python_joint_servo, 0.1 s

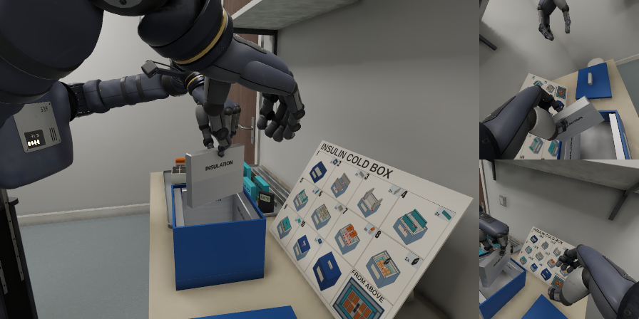R joints 93 35 -42 34 98 -90 -29, 685 -310 370, -5 47 -88, 78 57 26, 44, tips 15 17 124, 21 76 125, 4 76 125, -13 76 121, -27 79 109. L joints 101 14 -84 82 76 -64 34, 599 -86 286, 8 -6 -100, -77 62 -10, 7, tips 15 -32 124, 16 -62 125, 7 -45 62, -11 -43 56, -22 -42 51. Torso joints 709. Base. Camera 723 -670 435, -12 95 -27, 99 13 2
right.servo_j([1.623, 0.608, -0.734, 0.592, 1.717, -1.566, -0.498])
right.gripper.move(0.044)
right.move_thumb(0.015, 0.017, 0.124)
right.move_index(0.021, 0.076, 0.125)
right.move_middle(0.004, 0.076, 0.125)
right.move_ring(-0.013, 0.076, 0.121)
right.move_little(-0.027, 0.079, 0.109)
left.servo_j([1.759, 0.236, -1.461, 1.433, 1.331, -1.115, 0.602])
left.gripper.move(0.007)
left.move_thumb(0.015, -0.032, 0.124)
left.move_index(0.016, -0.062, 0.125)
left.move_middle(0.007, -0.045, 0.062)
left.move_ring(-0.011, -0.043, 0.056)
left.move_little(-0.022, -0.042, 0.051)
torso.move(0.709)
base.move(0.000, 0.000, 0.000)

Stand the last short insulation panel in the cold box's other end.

right.servo_j([1.621, 0.609, -0.734, 0.596, 1.718, -1.566, -0.496])
right.gripper.move(0.043)
right.move_thumb(0.015, 0.018, 0.124)
right.move_ring(-0.012, 0.077, 0.121)
left.servo_j([1.741, 0.238, -1.468, 1.447, 1.309, -1.098, 0.616])
left.gripper.move(0.000)
left.move_thumb(0.017, -0.045, 0.120)
left.move_index(0.018, -0.049, 0.121)
left.move_middle(0.007, -0.045, 0.063)
left.move_ring(-0.010, -0.043, 0.056)
left.move_little(-0.022, -0.041, 0.051)
